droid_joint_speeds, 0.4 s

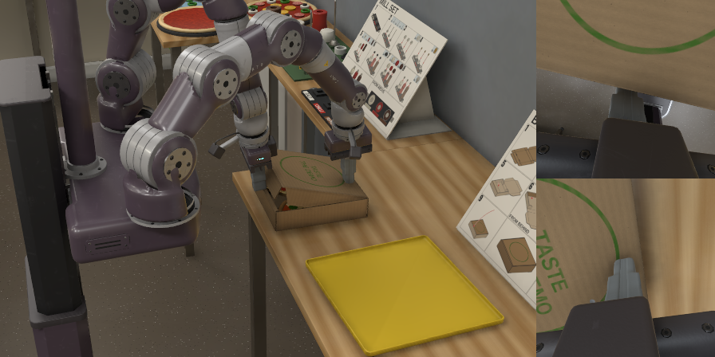R joints -26 46 22 69 9 35 -70, 521 56 1011, 11 15 -98, 99 -3 10, 0. L joints -30 12 40 117 -54 14 81, 320 90 1007, 13 15 -98, -2 -99 -16, 0. Torso joints 840. Base. Camera -118 -1418 1896, 25 84 -49, 96 -30 -1

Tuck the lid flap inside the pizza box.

[0.00, 0.05, 0.00, -0.03, 0.01, -0.02, -0.01, 1.00, 0.04, 0.04, 0.01, -0.08, -0.02, 0.01, -0.01, 1.00, 0.000, 0.000, 0.000, 0.000]
